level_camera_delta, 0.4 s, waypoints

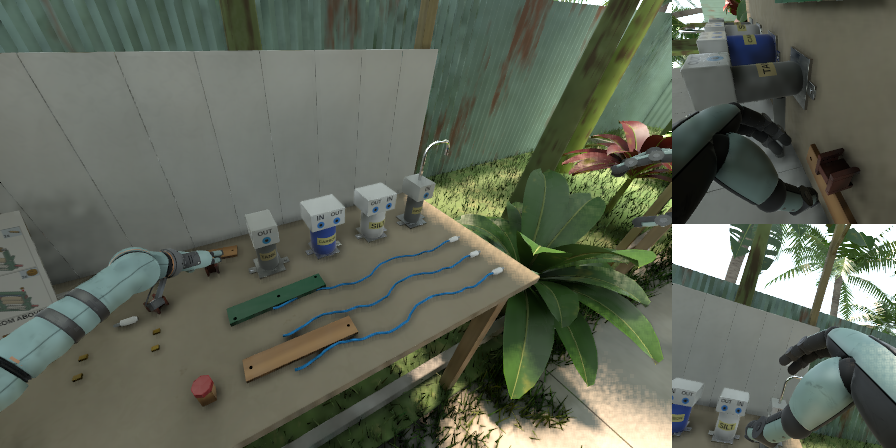R 395 164 298, -65 62 43, -4 -60 80, 62, tips 13 2 104, 17 77 106, 3 76 105. L -354 498 506, -30 70 64, -89 5 -46, 48, tips 13 -9 105, 18 -70 105, 4 -69 105. Base. Camera 575, 0 58 81, 100 -1 0

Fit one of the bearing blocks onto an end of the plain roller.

R499500499501500500499t500500500i500501500m500500500 L504512514498505504501t500500500i500501500m500499500 B500500500
